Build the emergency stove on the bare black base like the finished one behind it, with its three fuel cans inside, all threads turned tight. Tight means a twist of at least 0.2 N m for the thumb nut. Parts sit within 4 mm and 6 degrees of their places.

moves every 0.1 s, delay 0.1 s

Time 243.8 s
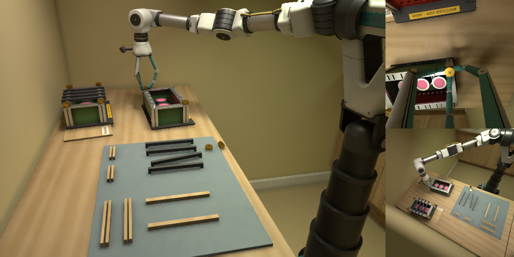C526 R446605570500600500544500590021t500483699i514508699m485508699e534534546

R503498499500572500500t500508498i489494496m511494496
R503497499500572500500t500507498i490494497m509494497
R503497499500572500500
R503498499500571500500
R503498499500559501500i489495496
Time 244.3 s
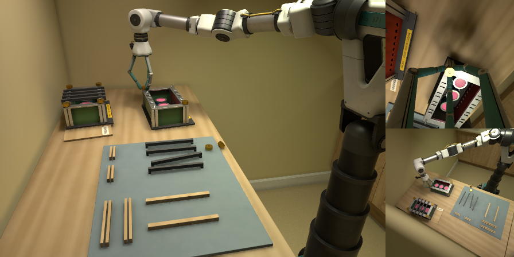C526 R446605570500600500600500499021t500483699i515508700m485509699e534535545

R503498499500538500500
hold
hold
Ri488495496m509492496
Rt500509498i487494496m511491496
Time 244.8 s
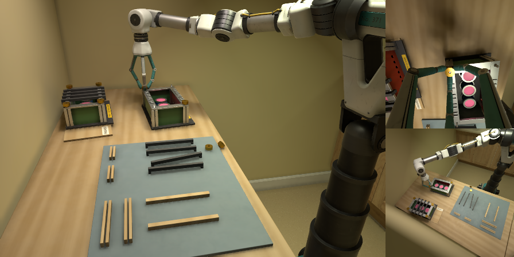C526 R446605570500600500594500466021t500483699i515508700m485509699e534535545

R503497499501502501500t500512496i483492494m515489494
R503497498501512501500t500517494i477489491m521486491
R503497499500523501500i476488490
R503498499500531500500
R503498499500535500500
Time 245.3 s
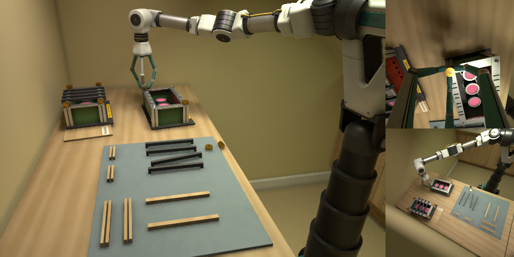C526 R446605570500600500585500448020t500484699i514508699m486508699e534535546

R503497498500536500500
R503497499500536500500
R503497499500536500500
R503497498500537500500
R503497498500537501500
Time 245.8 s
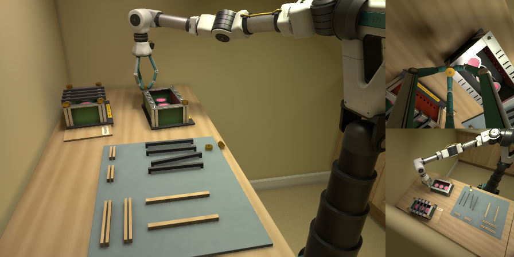C526 R446605570500600500553500415020t500484699i515508699m486508699e534535545

R504497498500537501500
R504497498500536501500i474491490m519483491
R503497498500536500500
R502497498500536500500i474496490m517479490e493501492
R502497498500537500500i473498491m516477490
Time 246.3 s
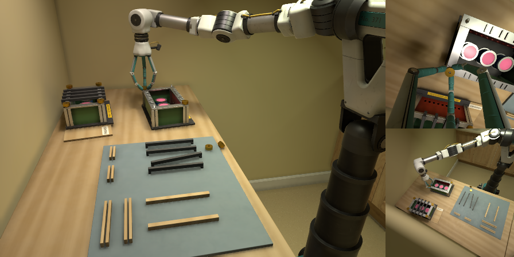C526 R446605570500600500504500400019t500485698i516503699m488512699e535536546

R502498498500537500500i472499490
R502497498500537500500i471500490m515476490
R502497498500537500500
R502497498500535501500i471502490m514474490
R502497498500529501500
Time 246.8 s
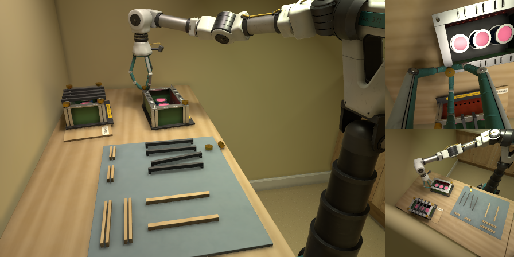C526 R447605570500600500449500414019t500484698i515503699m488512699e534537545

R503498498500496500500i470504490m513473490
hold
hold
hold
hold
